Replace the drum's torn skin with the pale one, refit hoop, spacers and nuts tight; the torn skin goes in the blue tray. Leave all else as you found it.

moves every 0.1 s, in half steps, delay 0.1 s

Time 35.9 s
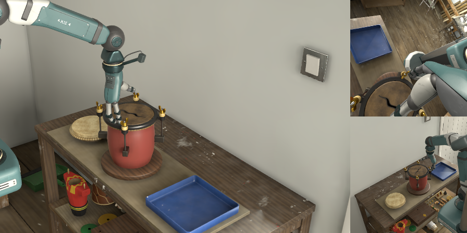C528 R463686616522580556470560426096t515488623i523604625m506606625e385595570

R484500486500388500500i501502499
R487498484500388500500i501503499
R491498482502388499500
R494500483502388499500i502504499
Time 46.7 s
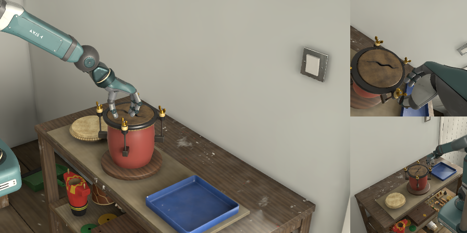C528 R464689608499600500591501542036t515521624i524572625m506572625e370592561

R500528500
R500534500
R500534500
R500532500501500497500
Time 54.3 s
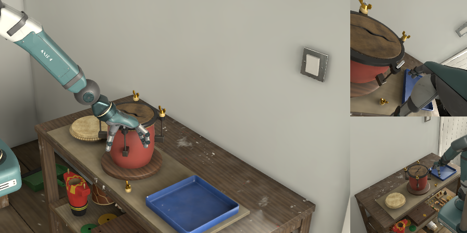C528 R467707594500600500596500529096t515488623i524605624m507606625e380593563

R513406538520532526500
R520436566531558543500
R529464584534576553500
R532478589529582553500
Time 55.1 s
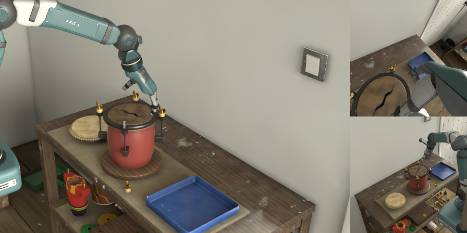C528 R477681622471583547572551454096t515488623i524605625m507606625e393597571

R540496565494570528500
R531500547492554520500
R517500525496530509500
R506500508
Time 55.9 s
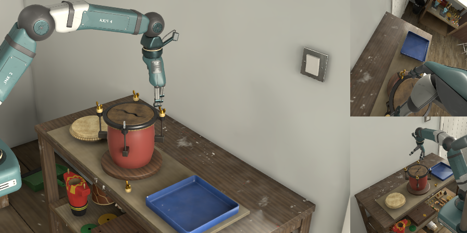C528 R487680638483580558523560423096t515488623i524605625m507606625e410608584

hold
R499510498500492500500
R498522496500486500500
R499528498500490500500
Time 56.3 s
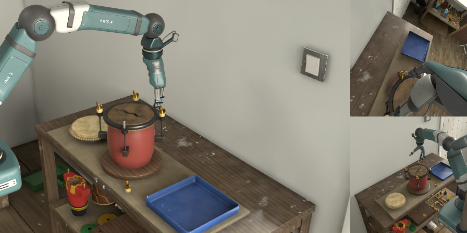C528 R487682638480580557526560424096t515488623i524605625m507606625e410609584

R499528498500488500500
R500518496500452500500
R502506490500410500500
R501500484500390500500
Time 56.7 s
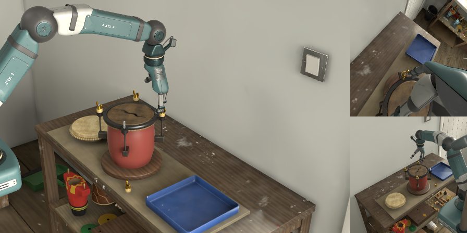C528 R486686637466580549545560434096t515488623i524605625m507606625e411610585

R502500481502386499500
R504500482502386499500
R507500483500386500500i503501499
R509500487500384500500
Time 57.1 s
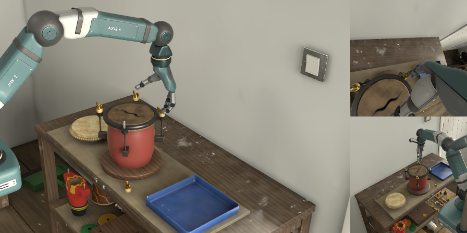C528 R485686630440580507579560490096t515488623i522605624m507606625e415612585

R512500489500384500500i504501499
R513500491500386500500
R514500493500386500500i505503499
R514500497500384500500
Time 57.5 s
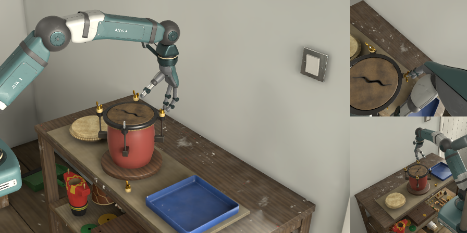C528 R489686626455580460560560553096t515488623i522604625m507606625e419617587

R514500502500384500500i505503499
R516500505500384500500i505503499
R515498508498386501500
R513498509498386501500
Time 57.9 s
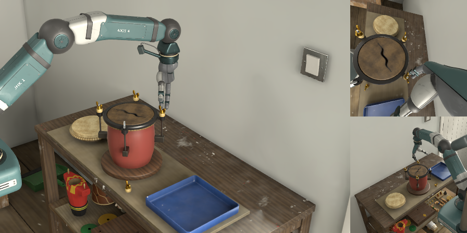C528 R495686625502580440499560580096t515488623i525607624m507606625e421620590

R511500512498386501500i501500500
R508500516500386500500i500499500
R508500516500384500500i500498501
R505498515500384500500i499497501
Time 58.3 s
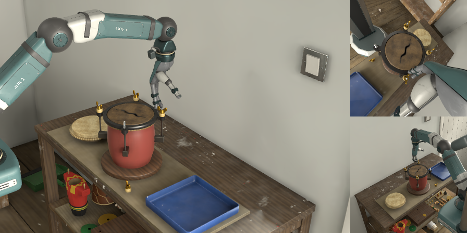C528 R499686629542580457445560558096t515488623i527609623m507606625e420619591

R502500517500386500500i499496501
R496498518500386500500i498496501
R493498517500394500500i498499500
R497500511500434500500
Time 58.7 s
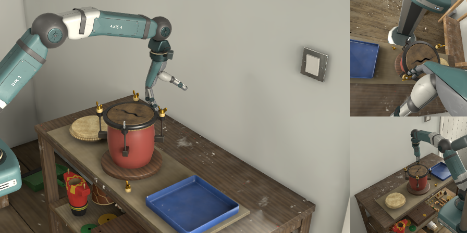C528 R499686635560580509421560488096t515488623i525605624m506606625e416616590

R499500503500476500500i499501500
hold
R500500500
hold
hold
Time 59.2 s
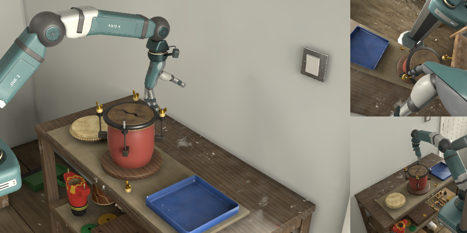C528 R499686636557580521425560473096t515488623i524606624m506606625e415615590

R500496500
R502474499500502500500
R503452496500510500500
R506460486500546500500
R512480476500584500500
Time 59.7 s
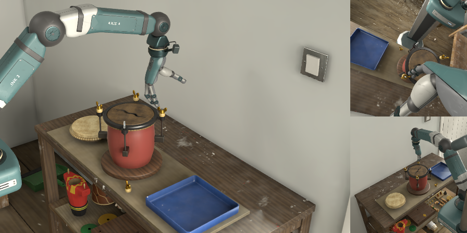C528 R499681636557580519424560475096t515488623i524606624m507606625e415614589

R511496470500602500500
R506502468500606500500
R499500467500606500500
R494502470500606500500
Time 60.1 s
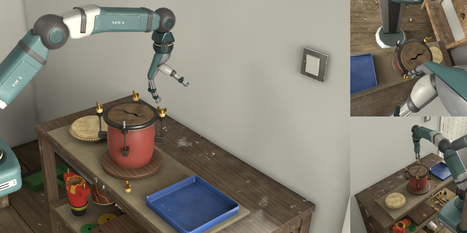C528 R501678628556580478426560530096t515488623i524606624m507606625e418617589

R488502472500608500500
R483502475500608500500
R478500480500608500500
R475500486500608500500
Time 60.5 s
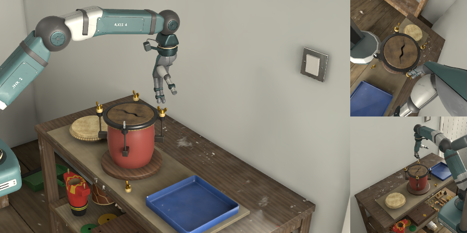C528 R497679621523580444470560574096t515488623i524606624m507606625e419617588

R473502491500606500500
R473502496500606500500
R473502505500608500500
R474502511500608500500
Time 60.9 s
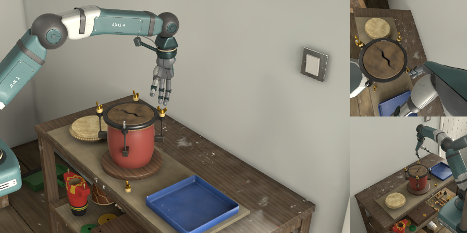C528 R491679619481580443525560576096t515488623i524606624m507606625e417614585

R479500515500606500500
R483500520500606500500
R488502524500608500500
R492502529500608500500
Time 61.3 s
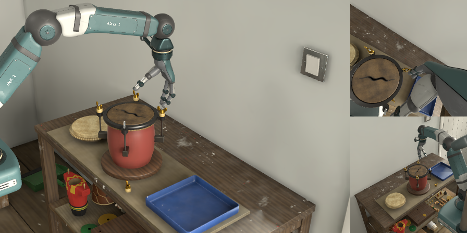C528 R484679623443580480575560527096t515488623i524606624m507606625e414611583

R499500530500608500500
R506502529500604500500
R508502525500592500500
R509500518500574500500
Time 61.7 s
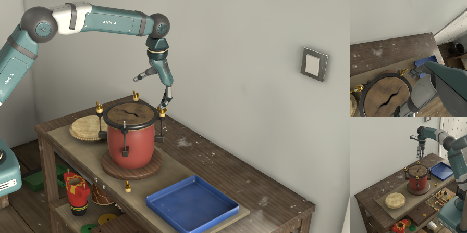C528 R484680631446580526571560465096t515488623i524606624m507606625e412609583

R505500511500542500500
hold
hold
hold
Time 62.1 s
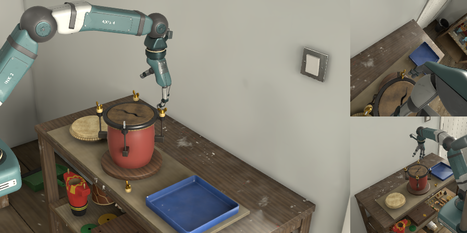C528 R485680634458580543555560442096t515488623i524606624m507606625e411609584

hold
R500512500
R501524497500498500500
R501528497
R499528498500490500500
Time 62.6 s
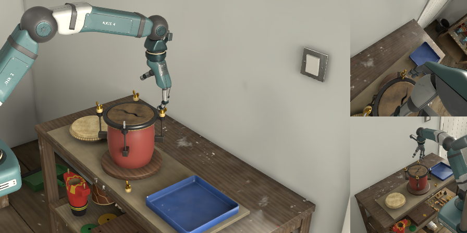C528 R485683634458580543556560443096t515488623i524606624m507606625e412609584

R501518497502450499500
R503506492502408499500
R506500486500390500500
R508500485500386500500
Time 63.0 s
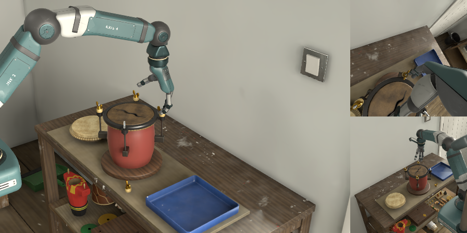C528 R485686633448580531569560459096t515488623i523606624m507606625e414611584

R511500486500386500500i502500500
R512500487500386500500i503500500
R513500491500386500500
R515500495500386500500i504499500
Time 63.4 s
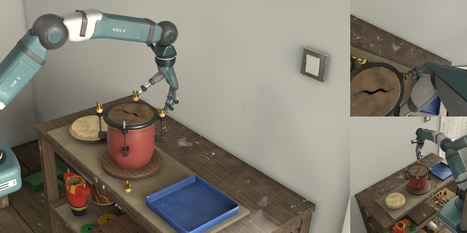C528 R487686627445580476573560532096t515488623i522606624m507606625e418616586

R517500498500384500500
R516498501500384500500i504500500
R516498505500386500500i504500500
R515500508500384500500
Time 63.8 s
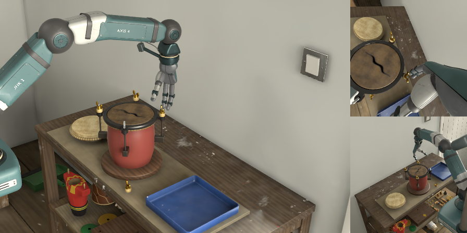C528 R493686625482580443524560576096t515488623i523606624m507606625e421619589

R513500509498384501500i503499500
R511500512498386501500i502497500
R508498516498386501500i501496501
R505498515500386500500i501495502
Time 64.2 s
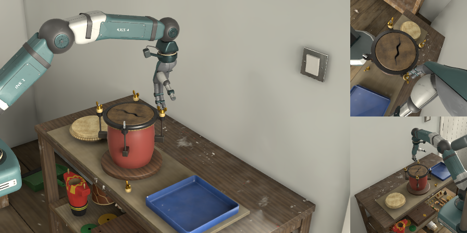C528 R498686627532580449458560568096t515488623i525605624m507606625e420620591

R504498516500386500500i500494502
R499498516500386500500i500492502
R497500517500384500500i500491502
R495500516500392500500i500490502
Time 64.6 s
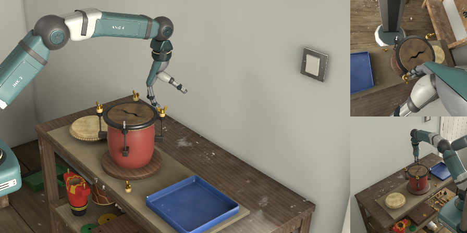C528 R500686633560580490421560513096t515488623i525602625m507606625e417617591

R498498510500434500500
R502500504500476500500i499491502
R503500501i499491502
hold
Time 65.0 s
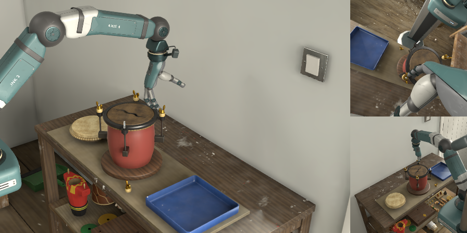C528 R499686636557580521425560472096t515488623i524599626m507606625e415615590

hold
hold
Ri501493501
R504500498i501494501
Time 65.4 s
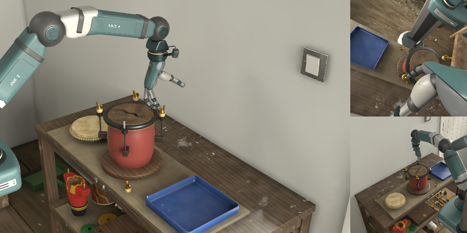C528 R499686636557580521425560472096t515488623i522594627m507606625e415615590

Ri501499500
Ri501501500
Ri501502500
hold
R502496495500514500500i502503499
R503482487500550500500
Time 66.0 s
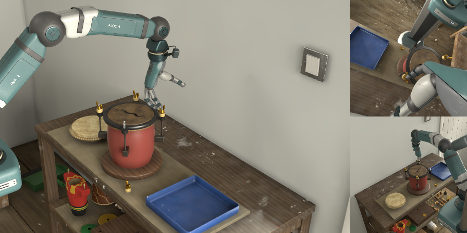C528 R499686636557580520425560473096t515488623i522591627m507606625e415615590

R503474479500582500500i502505499
R502478472500602500500i501506499
R501490470500612500500i500509499
R495496469500614500500i500510498
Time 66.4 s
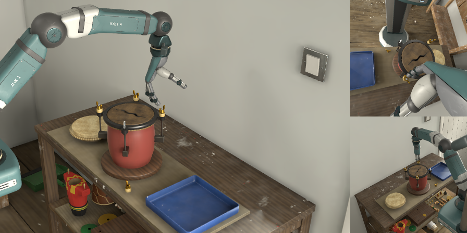C528 R499682630558580483424560523096t515488623i524597626m507606625e416615590

R488498468500614500500
R482498473500614500500
R476500479500614500500
R472500485500614500500
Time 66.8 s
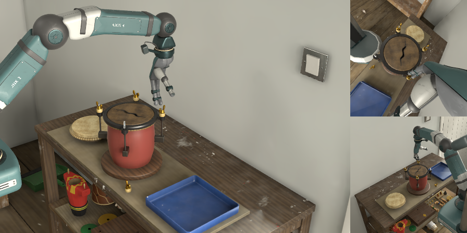C528 R495681622525580445468560573096t515488623i524606624m507606625e418616588

R468500490500614500500
R467500497500616500500
R467500506500614500500
R468500512500614500500
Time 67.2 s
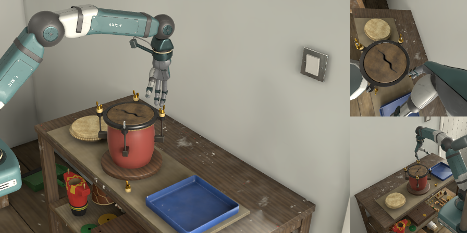C528 R486681621475580446534560572096t515488623i524606624m507606625e416613585

R471500517500614500500
R476500523500614500500
R481498530500616500500
R487500531500616500500
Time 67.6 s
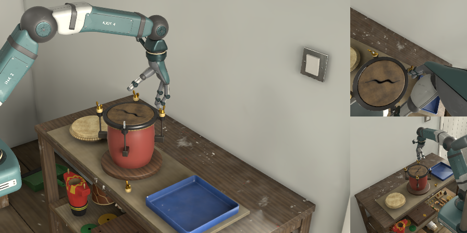C528 R479681627442580484577560522096t515488623i524606624m507606625e412609583

R494500532500614500500
R501500533500614500500
R508500534500614500500
R515500530500614500500
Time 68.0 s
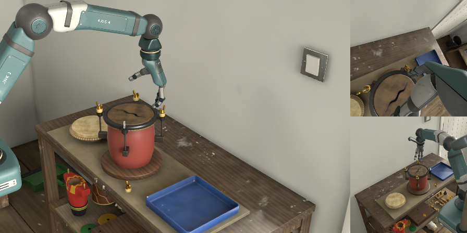C528 R478681635447580528571560463096t515488623i524606624m507606625e408607583

R520500526500614500500
R526500520500616500500
R531500516500616500500
R533506508500614500500
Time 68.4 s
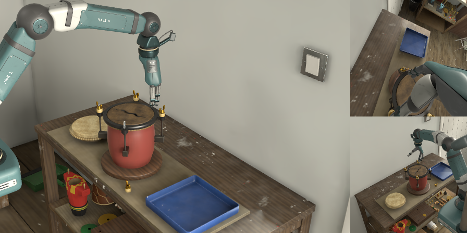C528 R485681642493580560510560421096t515488623i524606624m507606625e408608586

R532512502500610500500
R529524494500602500500
R521526494500582500500
R512516496500544500500
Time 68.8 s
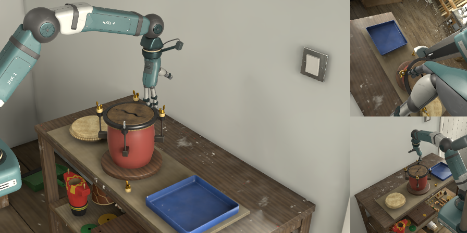C528 R493685641537580547451560437096t515488623i524606624m507606625e412611589

hold
hold
hold
R495500496500454500500
